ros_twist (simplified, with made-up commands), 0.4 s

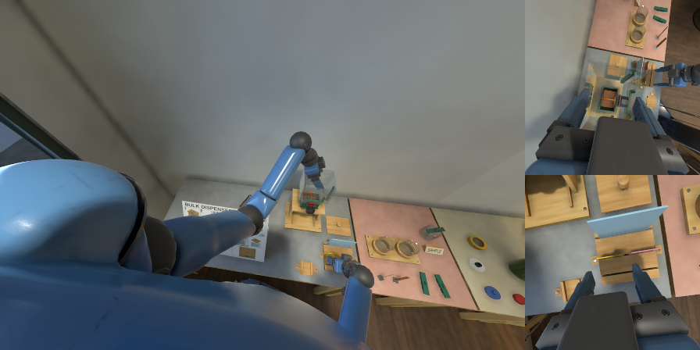R 405 -230 101, 40 11 -91, 26 -96 0, 69. L 604 -26 397, 13 -49 -86, -97 -25 -1, 80. Base. Camera 100 28 1003, 56 24 -79, 39 -92 0

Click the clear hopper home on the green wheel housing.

right_twist: {linear: {x: 0.000, y: 0.000, z: 0.000}, angular: {x: 0.00, y: 0.00, z: 0.00}}
right_gripper: {position: 0.069}
left_twist: {linear: {x: -0.001, y: 0.001, z: 0.000}, angular: {x: 0.00, y: 0.00, z: 0.02}}
left_gripper: {position: 0.066}
cmd_vel: {linear: {x: 0.000, y: 0.000}, angular: {z: 0.000}}
